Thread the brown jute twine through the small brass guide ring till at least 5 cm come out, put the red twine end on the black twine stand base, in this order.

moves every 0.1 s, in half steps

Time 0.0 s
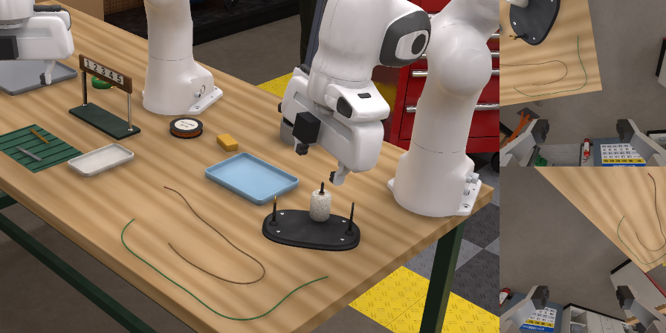C529 R407640563508599488600492497080e397578689 L535646511488599500553506416080e628552580

R500500500500500500460 L500500500500500500460
R505502504500498500460 L500500500500498500460
R512508507500496500460 L500502503502494501460
R524514511502494501460 L500504507504490501466
R540522517500490503470 L500508510507484500500
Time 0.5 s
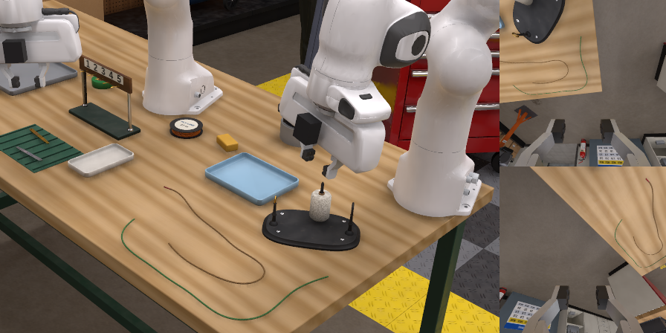C529 R410642565508599488600492500031e397578690 L535647511487599501557508418041e628552580

R557530524502484504500 L499510514510478500500
R569538531502482504500 L500512517512472501500
R580544534502480504500 L499514519512468501500
R580546536502478504500 L497516520513468499500
R582546538502476504500 L497514520514468501500
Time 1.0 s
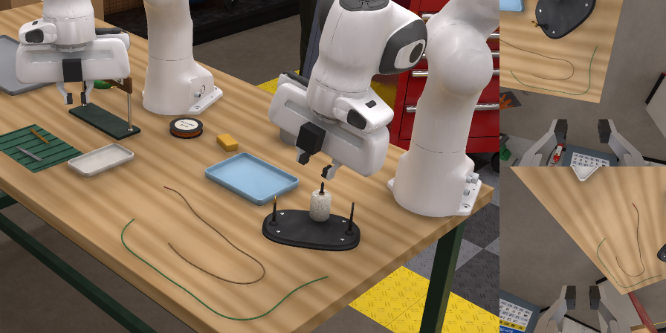C529 R431654574505600491598497520016e398577691 L535651517486599509579517441036e626551581

R582546538503476502500 L499514522516468499500
R581548535503478502500 L499514522514466498500
R577554534503478502500 L499514522514468498500
R573560532503476502500 L500514520514468498500
R567566530503476502500 L500516520515468496500
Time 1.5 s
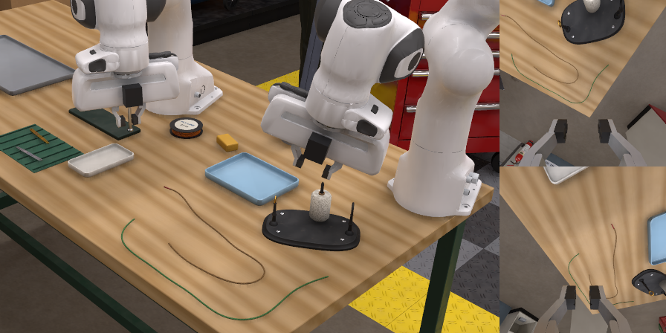C529 R451668583503600495592499540016e399576686 L535654522483597517593521469036e625551582

R563572529503478502500 L497516520516468495500
R557576527503478502500e501520451 L497514520516468495500
R555578526503476502500e502526447 L497514520514470495500
R554576525503478502500e506526445 L499514519514470495500
R547566520502480501500 L500512517514474495500
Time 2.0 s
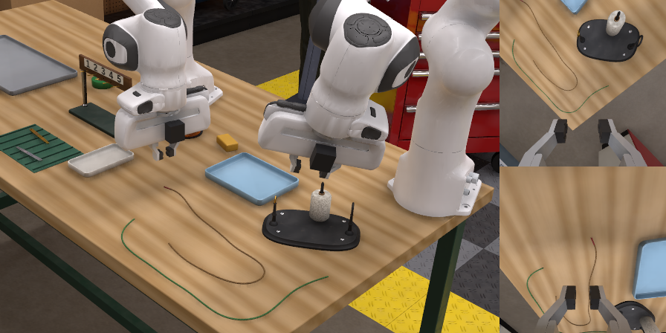C529 R467689590501600499581500559016e401582672 L534658528481595525598519503036e621550582

R540554517502484501500 L501510516511478496500
R528538513502488501500 L499508512508484496500
R517524507 L500504507505492496500
R506512505500498500500 L500502503503496500500
hold
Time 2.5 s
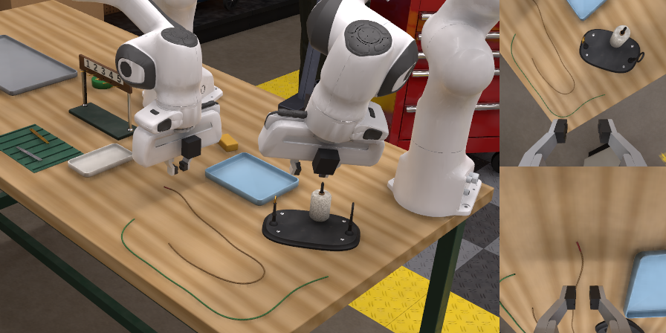C529 R474698594500600500574500567016e402586664 L534660530480594529597515518036e620550582

R500500500
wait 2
R500504500500498500500
R499514502500496500500
R499528502500494500500
R497540500500492500500
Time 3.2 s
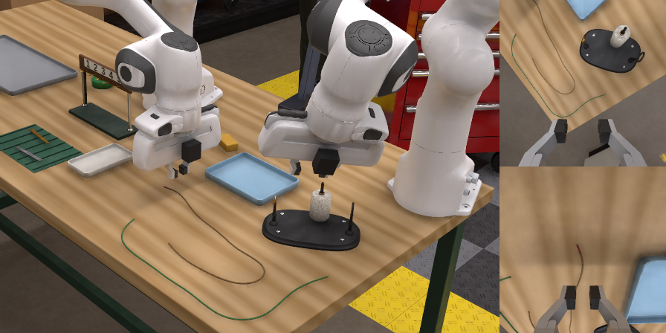C529 R474702594500600500573500569016e402588662 L534660530480594529597515517036e620550582

R499542502500492500500
R499540502
R500530500498498499500
R499520502
R500512500
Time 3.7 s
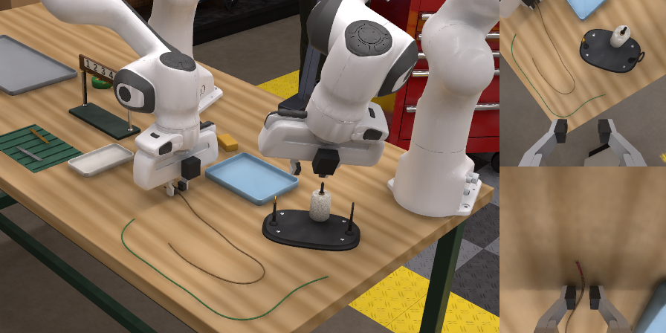C529 R474711594500600500570500572016e401594658 L534660530480594529597515517036e620550582

R500506500
R500504500
R500504500
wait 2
R500502500500500500494
R500500500
hold
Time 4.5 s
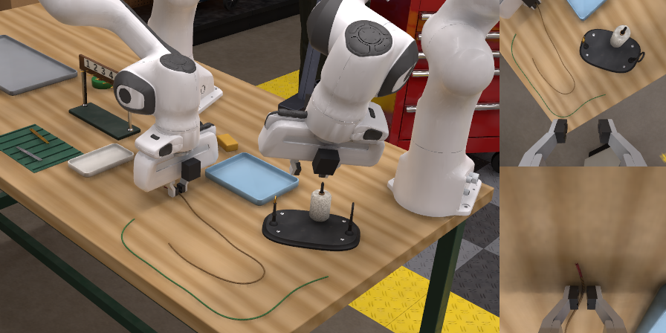C529 R474712594500600500570500572009e401594658 L534660530480594529597515517036e620550582

R500498500500500500497
hold
R500500500500500500497
hold
hold
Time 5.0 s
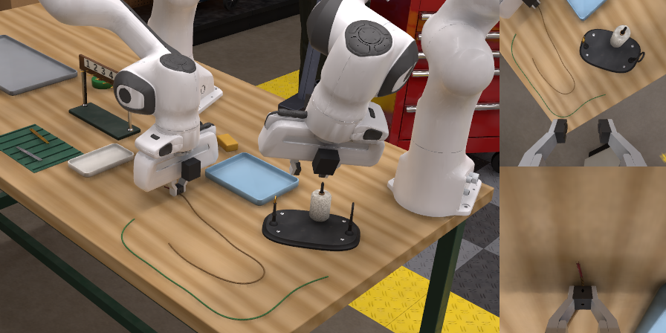C529 R474712594500600500570500572000e401594658 L534660530480594529597515517036e620550582

hold
R500492500 L499500502501498498500
R500484500 L500502503501496498500
R500472500 L499504504503494500500
R500462500 L501504506506490499500
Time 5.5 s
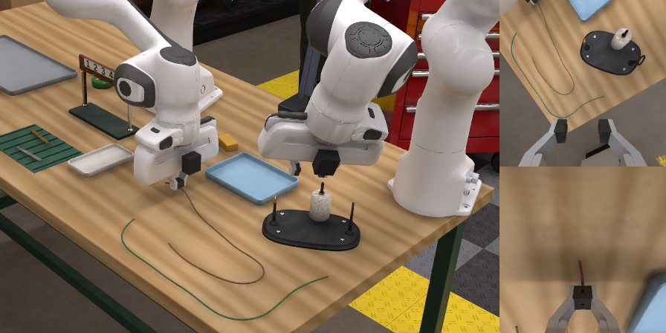C529 R474707594500600500570500572000e401592660 L534661531480593530597514521036e620550582

R502458497498506499500 L500506507508488496500
R506458495498510499500 L498506509509484494500
R506466492498516496500 L498508513509482494500
R510476490495522494500 L499510514509480494500
R512488487495530494500 L499510514510478493500
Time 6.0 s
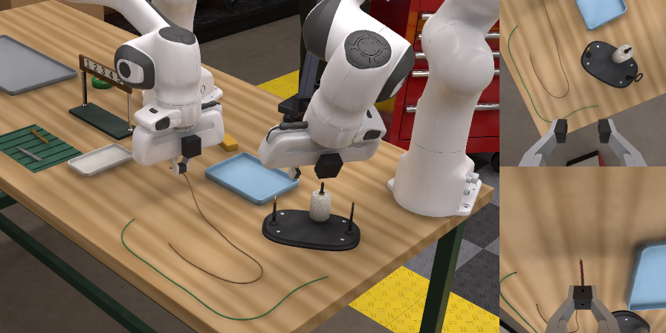C529 R475698592503600497578500562000e401587664 L534663534480592534593507537036e617549582

R516496485494532491500 L499510514512478494500
R516500485494534491500 L499510514512478494500
R516502485494534491500e504502491 L499510514512478491500
R517500483494532488500e504502491 L499510514512478491500
R515500483494532488500 L498510516513480492500
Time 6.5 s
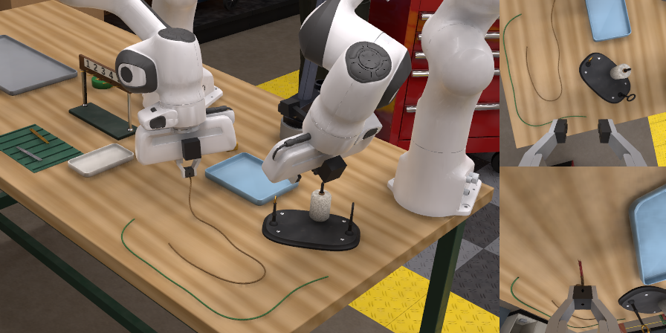C529 R480698587510599489595493531000e402588662 L533666539478589541581493558036e615549583

R516500485497534488500 L498510516513480492500
R516500485497534488500 L499510514512478491500
R516500485497532488500 L499510514512478491500
R516500485497532488500 L498510513512480491500
R516500485497532488500 L499510514512480491500
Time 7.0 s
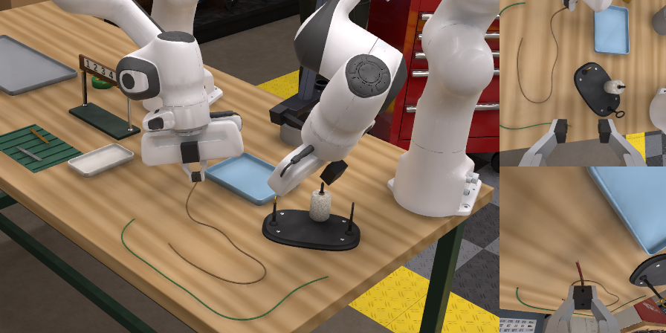C529 R485698583517597481598482498000e402590660 L533669543477586546566479572036e611548583

R516500485496532485500 L499510514513480489500
R516500485497532483500 L499510514513480489500
R516500485499530484500 L499510514513480489500
R516500485499530484500 L499510514513480489500
R516500485499532484500 L498510516513482489500
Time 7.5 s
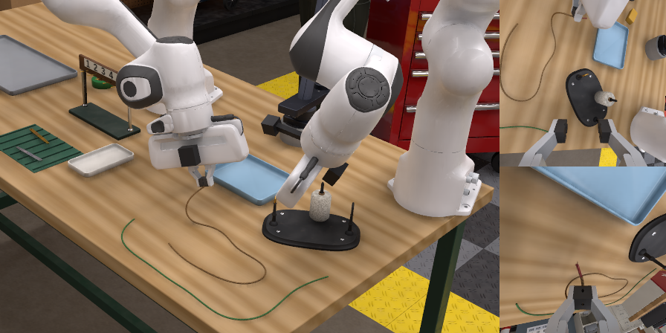C529 R489698579525593474589468468000e402595657 L533672547476582552547464580036e606548583

R516500485500532483500 L499512514513482489500
R516500485500530483500 L499510514513480489500
R515500483502530484500 L499510514513480489500
R517498483503530482500 L499510514514482488500
R516498485501530481500 L499510514514482488500
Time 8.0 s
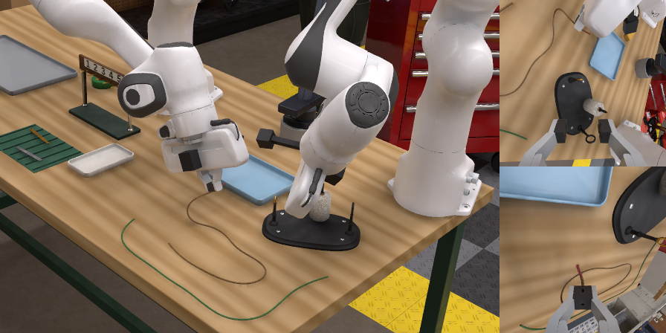C529 R494697574531589467569455443000e401601654 L532675551475578557527449581036e601548583

R516500485501530481500 L498510513512482487500
R516500485503528480500 L497510515512482487500
R516500485503528480500 L498510516512482487500
R515500483504528481500 L499510514514482488500
R516500485505528479500 L499510514513482489500
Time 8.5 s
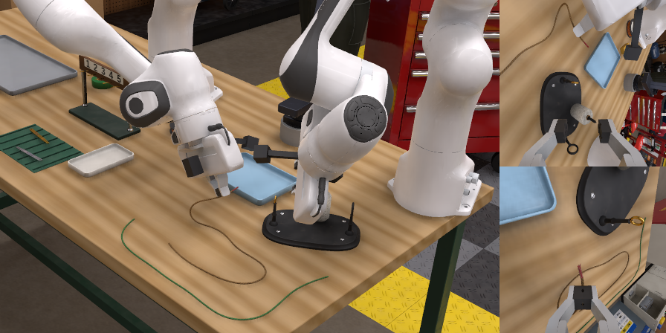C529 R498697570537584461543447427000e399610653 L532677555474574562507438578036e595549584

R516498485504528478500 L499514514511484488500
R516498485504528478500 L499516514511486488500
R516500485505528479500 L499520514509490492500
R515500483507526478500 L499524512505492494500
R516500485507526478500 L498528513504494495500
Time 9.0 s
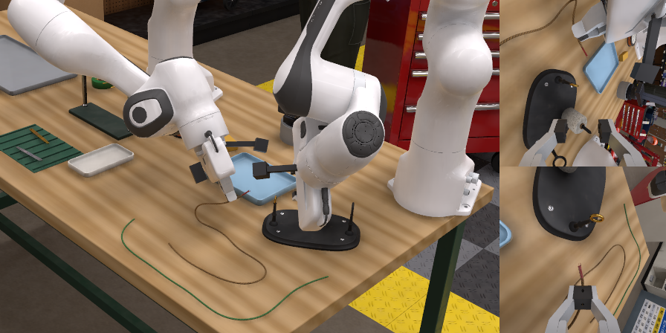C529 R503697565543578454506447416000e396622652 L531683559473571565490431572036e587550584

R518502489507526478500 L498528513502496497500
R522504491505524476500 L499528512501498498500e455514511
R520506490507522478500 L500526510e456514510
R520506493506520482500e508528493 L500522507e466512505
R518504496503516485500e511506488 L499518504e476510502
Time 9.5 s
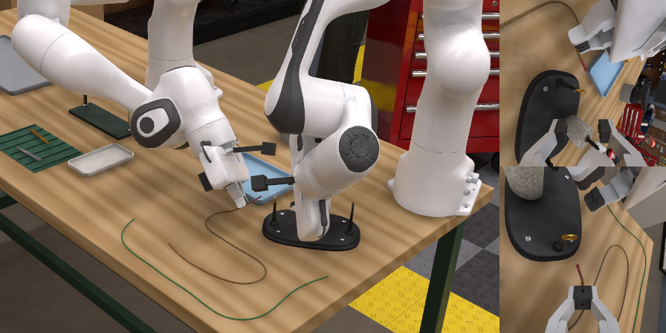C529 R509698563547571448477454415000e397634652 L531690562473570565489430571036e575554587

R513504499503510490500e508498489 L499512504
R507504500502504494500e506496492 L499506504
Re504498495
hold
hold
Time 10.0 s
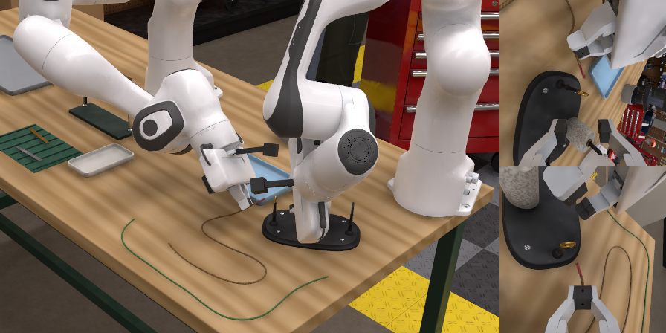C529 R510699563549570448472456415000e398634650 L531692562473571565489430571036e573555587

hold
hold
hold
R501500498501502498500
hold
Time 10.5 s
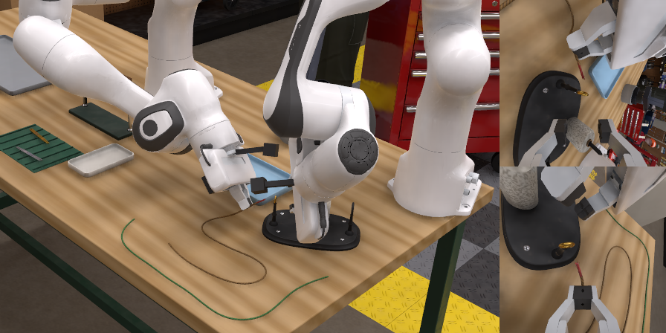C529 R510699562549570448471456415000e398634650 L531691562473571565489430571036e573555587

R500500500500500500500
hold
hold
R505504504
R508506509
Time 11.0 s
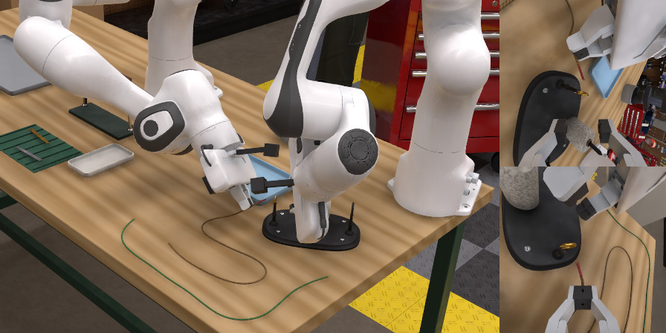C529 R511700563549570448471456415000e398635650 L531691562473571565489430571036e573555587

R511506508
R512504504
R513500502
R513498499
R511496498
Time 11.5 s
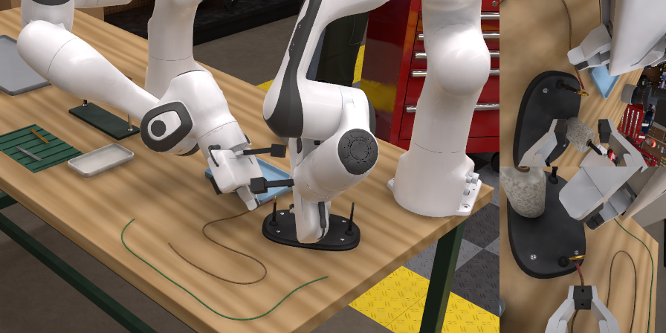C529 R514700564549570448471456415000e399636649 L531691562473571565489430571036e573555587

R511496498
R513496499
R516494502
R516492502e508488489
R513492502e509478487
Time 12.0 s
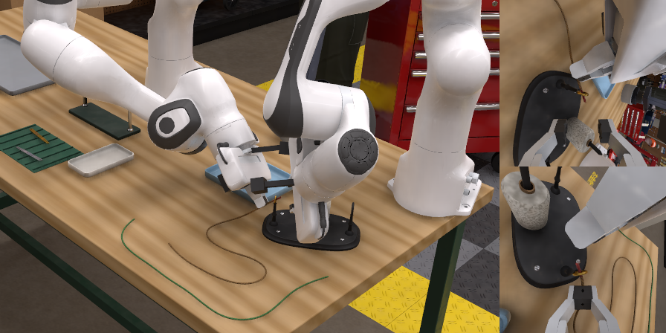C529 R518698564549570448471456415000e401635647 L531691562473571565489430571036e573555587

R510494503e509478487
R509496502e507482490
Re505488494
hold
hold
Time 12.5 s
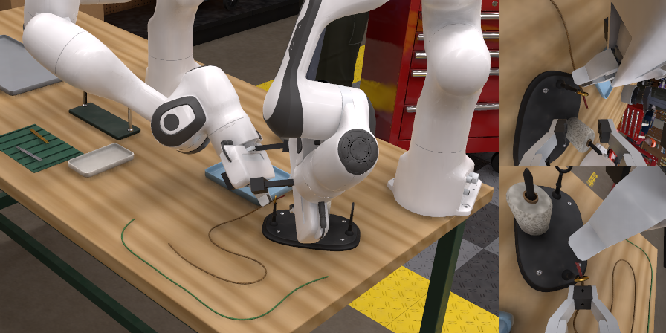C529 R520697564549570448471456415000e403631645 L531691562473571565489430571036e573555587

L496504502504500495482
L492506507506500492500
L489508512508502489500
L484510515511504486500
L484512515508502489500
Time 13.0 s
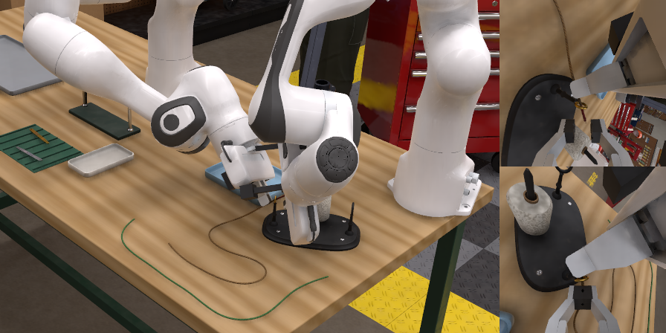C529 R520698564549570448471456415000e403631645 L528693565480568570483427566018e567558588

L489510512505500494500
L492506507
L496504502
L497502500
hold
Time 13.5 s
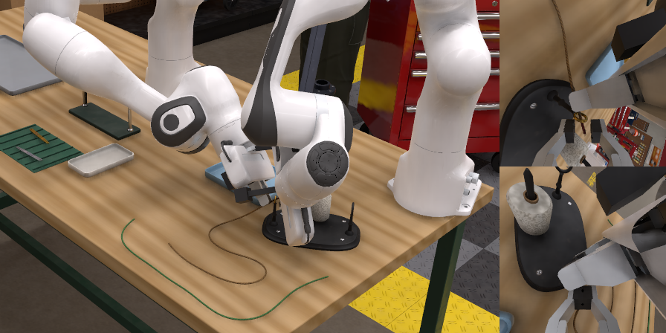C529 R520697564549570448471456415000e403631645 L526695566482568572481426565018e563560589

hold
hold
L500500500500500500494
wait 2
L500500500500500500496
hold
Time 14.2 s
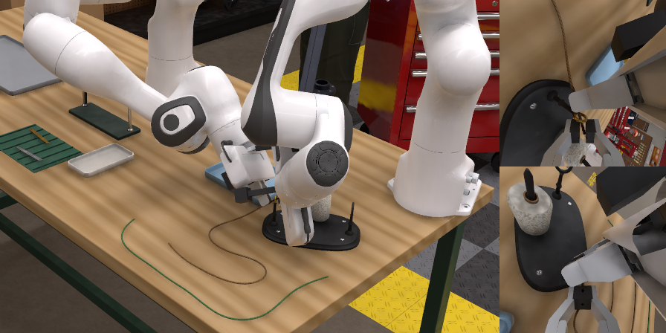C529 R520697564549570448471456415000e403631645 L526695566482568572481426565006e563560589

L500500500500500500497
hold
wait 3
R500500500500500500530
hold
hold
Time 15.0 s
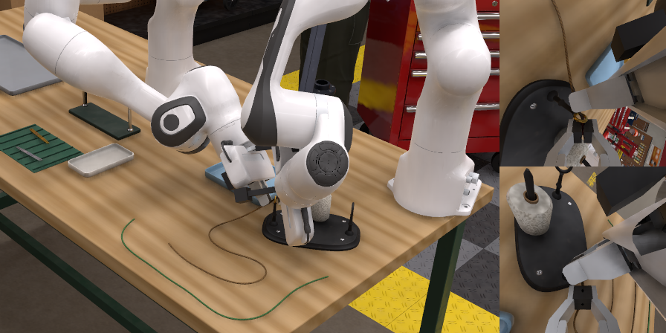C529 R520697564549570448471456415000e403631645 L526695566482568572481426565002e563560589

L500500500500500500497
hold
hold
L500500500500500500504
R497498500
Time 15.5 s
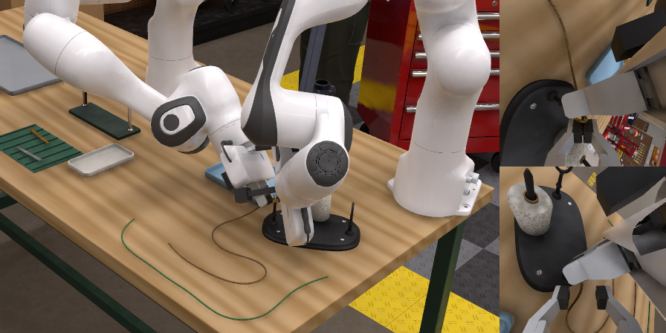C529 R520698564549570448471456415030e403631645 L526695566482568572481426565002e563560589

R492490501 L503500500
R483480503 L504498498498500499500
R471468506 L512496494497502498500
R458454509 L523496492494502498500
R448442514 L535494489492500497500
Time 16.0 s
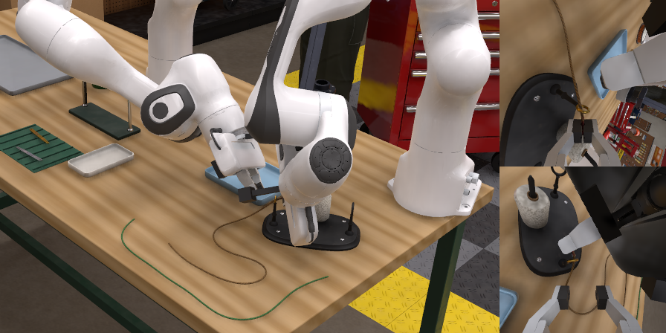C529 R513690566548570447471456415030e398625650 L529694565483569570481428567002e566558588

R440438521 L546490484489502494500
R437438521 L550488482489502494500
R442444522 L550488482489502492500
R454456518 L549492481487502491500
R471472513 L544498480488504489500
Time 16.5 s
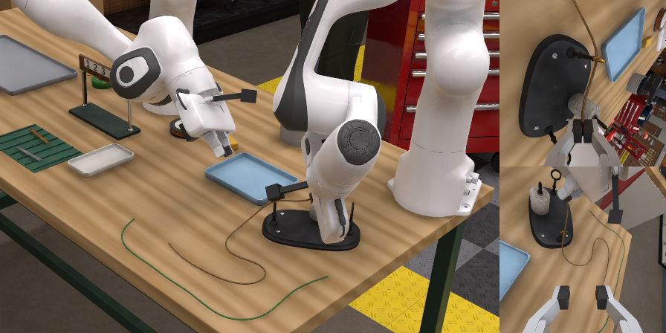C529 R497675571548570448471456415030e391608665 L543692560488577562478437574002e580552586

R485484507e498478516 L536508482489504487500
R493494502e501488506 L523516485489504487500
Re502496501 L513524492491502488500e461512513
L506530499496502492500
L502530504
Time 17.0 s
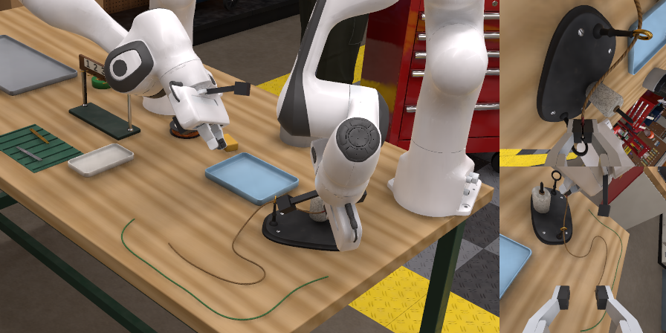C529 R495673572549570448471456415030e391605667 L549697557498583556474445579002e575554588

L500530507498500499500
L500528507
R500500500 L500524507
L501518506
L499512504
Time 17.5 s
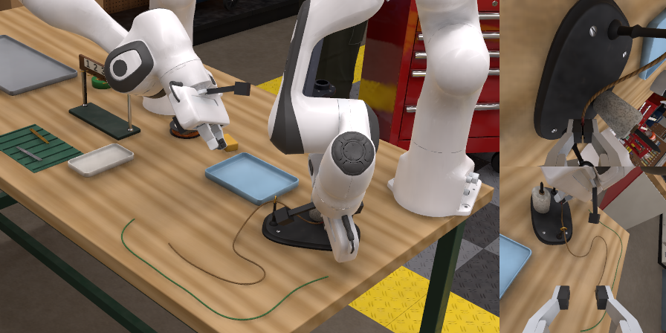C529 R495673572549570448471456415030e391605667 L548703559498583556474446580002e565559589

hold
hold
hold
L502500501500500500514
hold
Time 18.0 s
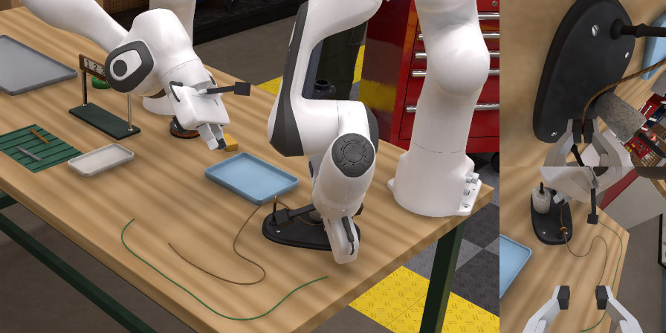C529 R495673572549570448471456415030e391605667 L549704560498583556474446580010e564559589

L500500500
hold
hold
hold
L501496498
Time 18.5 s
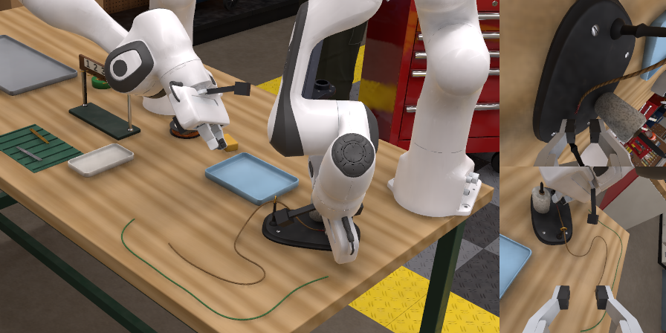C529 R495673572549570448471456415030e391605667 L549704560498583556474446580016e564559589

L501490496
L499478494
L500466490
L500450483
L498432479
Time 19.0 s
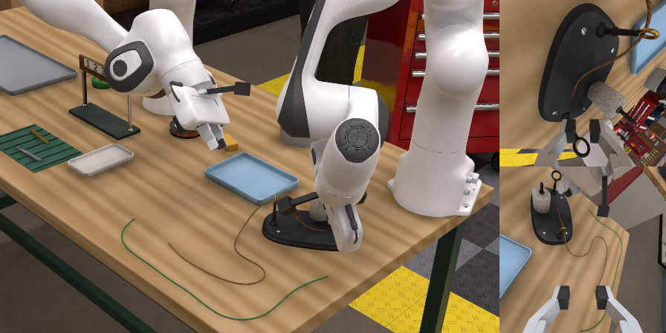C529 R495673572549570448471456415030e391605667 L549695556498583556473446580016e576554587

L499426477
L501428478
L500440483
L499458487e572500486
L500476493
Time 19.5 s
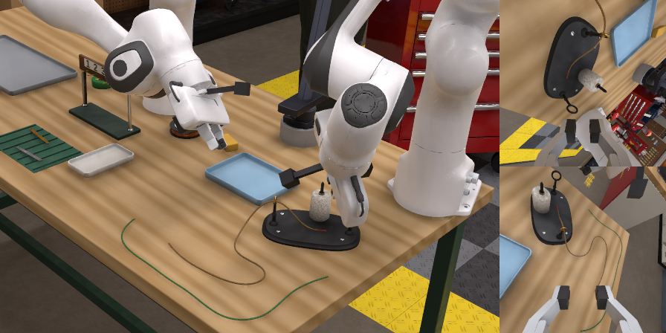C529 R495673572549570448471456415030e391605667 L549679552498583555473446580016e608549580

hold
L500498500
hold
hold
hold
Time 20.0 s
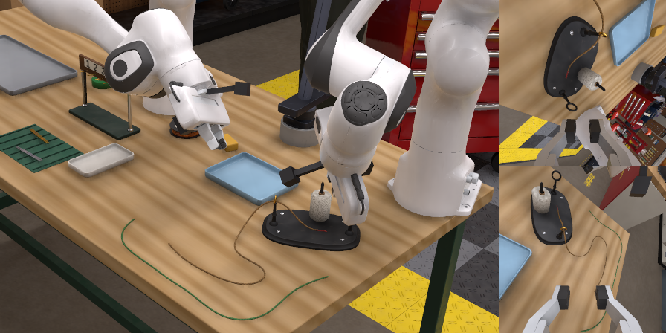C529 R495673572549570448471456415030e391605667 L549678552498583556474446580016e610549580

L500500500
hold
hold
hold
hold
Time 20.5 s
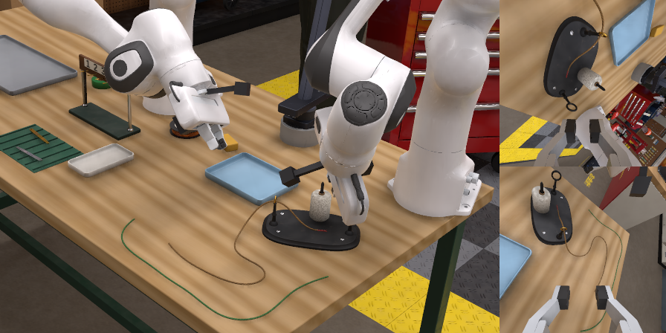C529 R495673572549570448471456415030e391605667 L549678552498583556474446580016e609549580

hold
hold
hold
hold
hold
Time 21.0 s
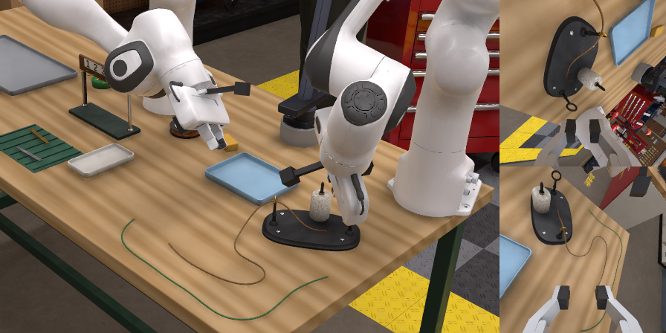C529 R495673572549570448471456415030e391605667 L549678552498583556474446580016e609549580

done
